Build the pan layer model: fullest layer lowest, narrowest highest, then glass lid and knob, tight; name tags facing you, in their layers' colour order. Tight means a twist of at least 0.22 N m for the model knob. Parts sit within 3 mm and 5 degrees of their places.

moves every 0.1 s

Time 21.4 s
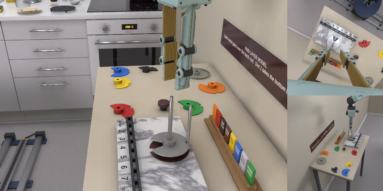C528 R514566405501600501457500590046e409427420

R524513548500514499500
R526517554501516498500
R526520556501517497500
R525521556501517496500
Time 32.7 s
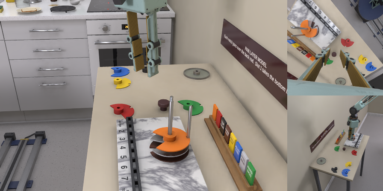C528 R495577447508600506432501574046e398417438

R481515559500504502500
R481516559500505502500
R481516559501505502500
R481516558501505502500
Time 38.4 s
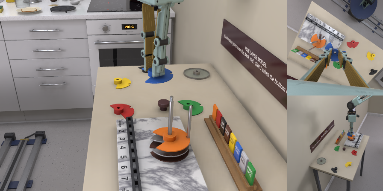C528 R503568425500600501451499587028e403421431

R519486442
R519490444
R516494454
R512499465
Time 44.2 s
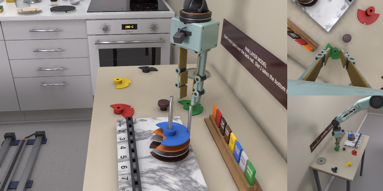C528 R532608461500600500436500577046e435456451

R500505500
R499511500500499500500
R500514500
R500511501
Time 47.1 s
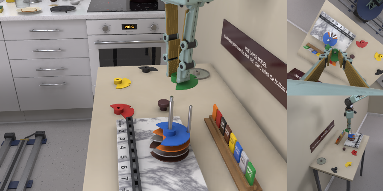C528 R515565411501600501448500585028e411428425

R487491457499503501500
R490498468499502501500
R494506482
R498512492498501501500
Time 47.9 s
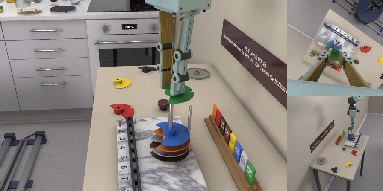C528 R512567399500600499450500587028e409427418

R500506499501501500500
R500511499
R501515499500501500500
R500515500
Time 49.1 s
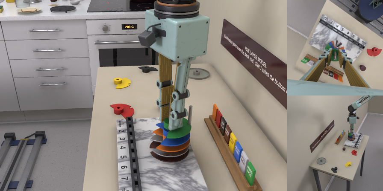C528 R512591399500600500452500588028e418436416

R500507500
R500501500500500500517
hold
hold
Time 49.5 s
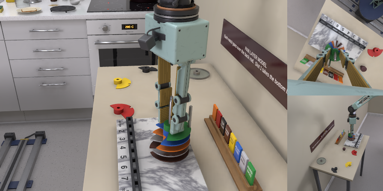C528 R512592399500600500452500588046e418437416

hold
hold
hold
R500488500
R500474500
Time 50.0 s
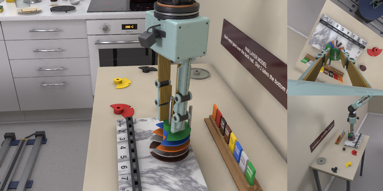C528 R512590399500600500452500588046e418436416

R499457501
R499449501
R497452504500501501500
R494464510
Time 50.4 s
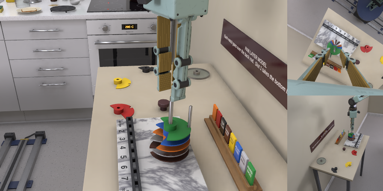C528 R511568400501600500452501588046e409428418

R487486522500503501500
R478500533500505501500
R472515541500506501500
R470526546500506501500
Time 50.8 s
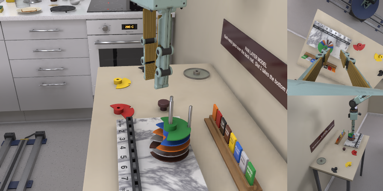C528 R501570415500600499459501591046e403421425

R469532546501506500500
R469534546501507501500
R469534545501507501500
R470535545501507501500
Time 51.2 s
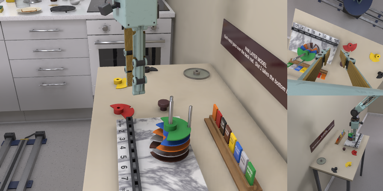C528 R488585435501600499468501595046e402420435

R469534545501507501500
R472534543502506501500
R477533535502505501500
R483531525501504500500
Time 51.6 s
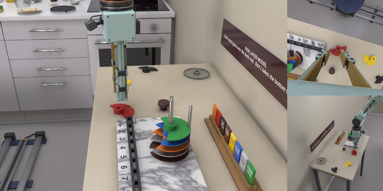C528 R477600451501600499477501597046e404422445

R491527514
R496521505
R500512500502500501500
hold
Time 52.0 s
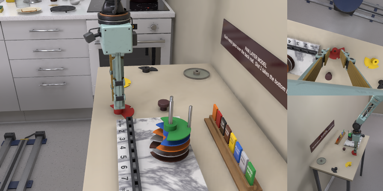C528 R475608454500600499478501598046e408426448

hold
hold
R500506499
R500511499
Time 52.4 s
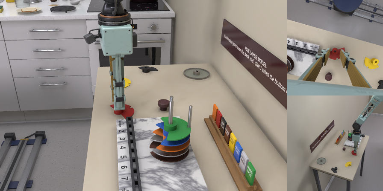C528 R475609453500600500478500598046e409426447

R500514500
R499512500
R499507500
hold
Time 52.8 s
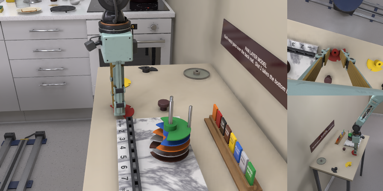C528 R475613453500600500478500598046e412429447

R500499500
R500500500500500500472
hold
R500500500
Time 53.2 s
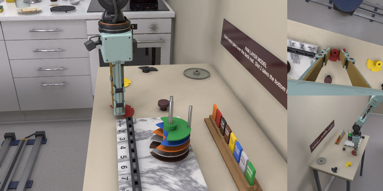C528 R475613453500600500478500598038e412429447

hold
hold
hold
hold
hold
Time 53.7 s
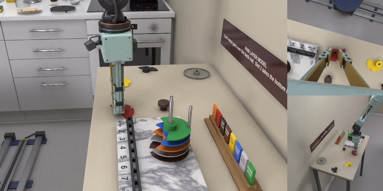C528 R475613453500600500478500598028e412429447

R500490500
R501478499
R504465493500502500500
R510459485500504500500
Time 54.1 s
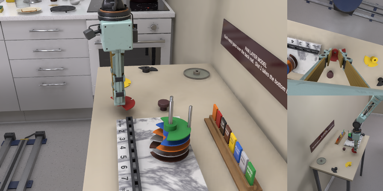C528 R476602452501600500480500598028e407424446

R518458474500507501500
R524462465500510501500
R527466460500512501500
R528465458499512500500
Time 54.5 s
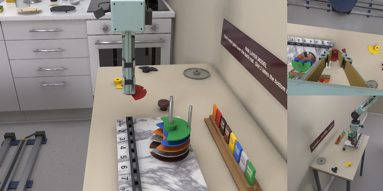C528 R485588439499600501492499600028e402420437

R528465458499512499500
R528466459499512499500
R528466458499512499500
R528467458498512499500
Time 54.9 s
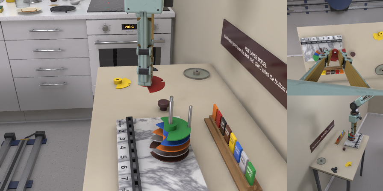C528 R498571419500600501512499599028e401420428

R529474456498512499500
R530483456498511500500
R526493462499509500500
R520500471499507499500
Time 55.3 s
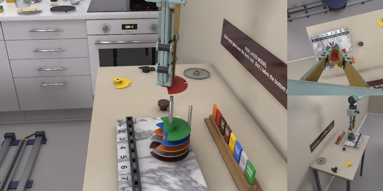C528 R509564402498600501527499596028e406425420

R511507483
R505513493498502498500
R501510499
hold
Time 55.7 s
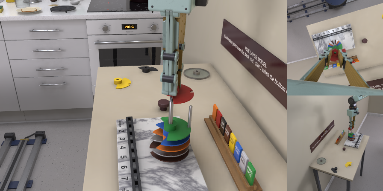C528 R511567399500600500530500595028e409427417

hold
hold
R501507500501498501500
R501513500
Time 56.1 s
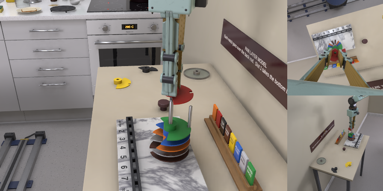C528 R511569399500600500528500596028e409427417

R502518500500499500500
R500517500
R500517500
R500519500
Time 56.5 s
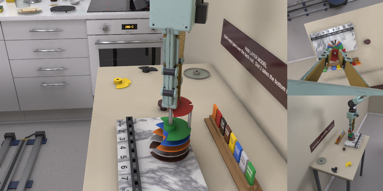C528 R512577399500600500528500596028e412430417

R500523500
R500526500
R500523500
R500515500
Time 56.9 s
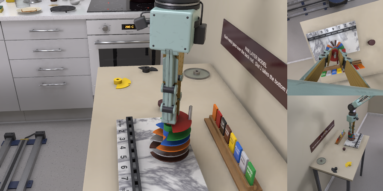C528 R512587399500600500528500596028e416435416

R500507500
R500502500500500500517
hold
hold
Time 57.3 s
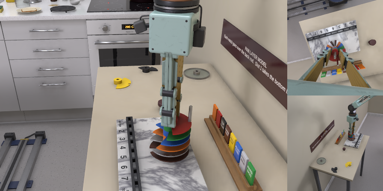C528 R512588399500600500528500596044e417435416

hold
hold
hold
R500490500
R500478500
